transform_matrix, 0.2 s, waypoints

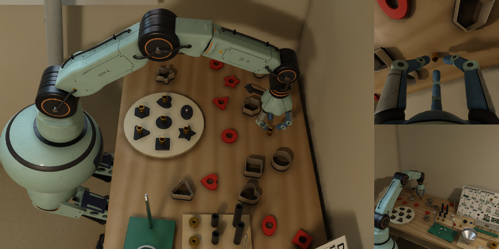R 598 -11 854, 0 -1 -100, 85 53 0, 32, tips 0 -24 146, 21 12 147, -20 12 146. Base. Camera 340 -857 1987, 0 60 -80, 100 0 0
matrix: -0.528 0.849 0.005 0.598 0.849 0.529 -0.006 -0.011 -0.007 0.001 -1.000 0.854; gripper: 0.032; thumb: 0.000 -0.024 0.146; index: 0.021 0.012 0.147; middle: -0.020 0.012 0.146
base: 0.000 0.000 0.000

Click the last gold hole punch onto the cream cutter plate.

matrix: -0.528 0.849 0.006 0.597 0.849 0.528 -0.006 -0.014 -0.008 0.002 -1.000 0.840; thumb: 0.000 -0.023 0.146; middle: -0.021 0.012 0.146
